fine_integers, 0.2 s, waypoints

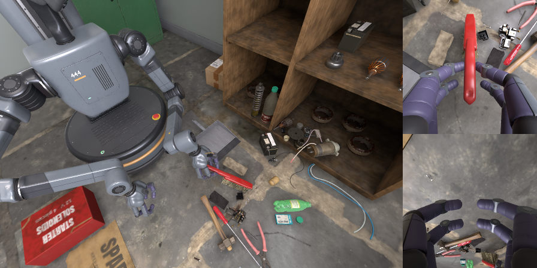R 505 -134 120, 11 13 -99, -75 67 0, 26, tips 22 -23 156, 22 23 156, -22 23 156, -22 -23 156. L 604 197 137, 35 21 -91, 51 -86 -1, 15, tips 23 17 175, 22 -17 175, -22 -35 175, -22 34 175. Camera 932 -77 1019, -49 36 -80, 67 73 -9
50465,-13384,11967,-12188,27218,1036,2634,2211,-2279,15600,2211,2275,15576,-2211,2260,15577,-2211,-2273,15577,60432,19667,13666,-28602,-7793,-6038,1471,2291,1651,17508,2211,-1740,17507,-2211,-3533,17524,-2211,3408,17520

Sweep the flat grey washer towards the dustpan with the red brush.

50464,-13378,11952,-12187,27221,1035,2656,2211,-2275,15587,2211,2221,15571,-2211,2287,15591,-2211,-2220,15572,60012,17178,13645,-28123,-8991,-5796,18,2247,-1372,15900,2211,2833,14545,-2211,-3623,17535,-2211,3492,17529
